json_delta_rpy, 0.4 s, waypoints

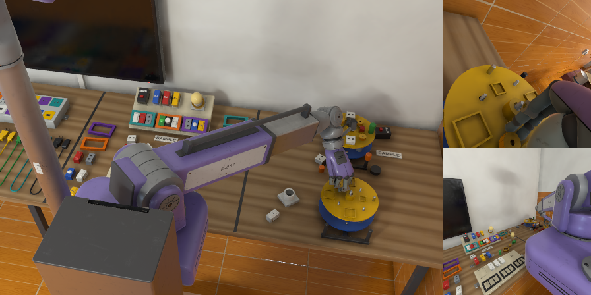R 432 -484 100, 0 0 -100, -86 -51 0, 20, tips 15 29 122, 24 64 123, 7 65 123, -9 31 78, -18 32 70. Base. Camera -623 -305 1312, 68 13 -72, 19 -98 0

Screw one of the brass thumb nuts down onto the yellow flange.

{"arm": {"position": {"x": 0.0, "y": -0.2, "z": -0.6}, "rotation": {"roll": -0.1, "pitch": -0.1, "yaw": -33.8}, "grip": 0.00, "thumb": {"thumb_x": 4.1, "thumb_y": 29.6, "thumb_z": -12.5}, "index": {"index_x": -2.9, "index_y": -15.3, "index_z": -4.5}, "middle": {"middle_x": -0.7, "middle_y": -13.6, "middle_z": -6.1}, "ring": {"ring_x": 0.1, "ring_y": -1.7, "ring_z": -6.0}, "little": {"little_x": 2.6, "little_y": -1.1, "little_z": -6.4}}}
